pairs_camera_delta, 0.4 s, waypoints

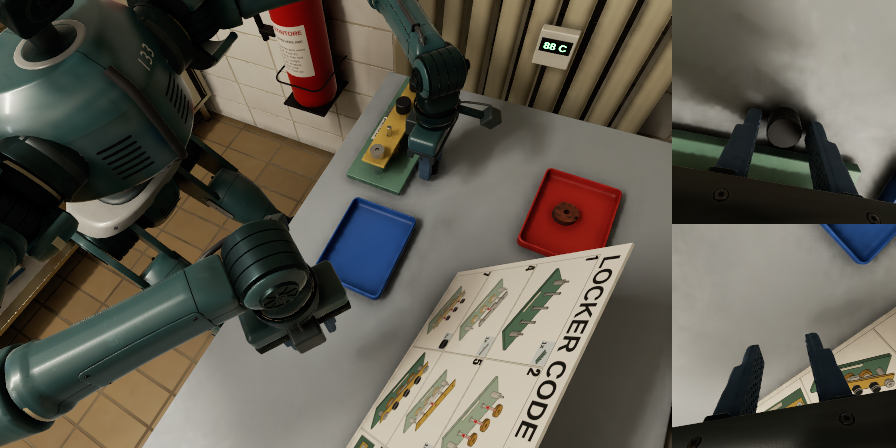R -31 137 542, 14 49 86, 89 -44 10, 38. L 174 -111 780, 13 50 86, -48 79 -38, 40. Base. Camera 655, -14 -49 -86

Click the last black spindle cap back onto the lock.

R: position x=+0 y=+0 z=+0 | L: position x=+0 y=+0 z=-1 rotation rx=+0.0 ry=+0.0 rz=+0.1 grip=-40 | base forward=+0 left=+0 turn_left=+0.0
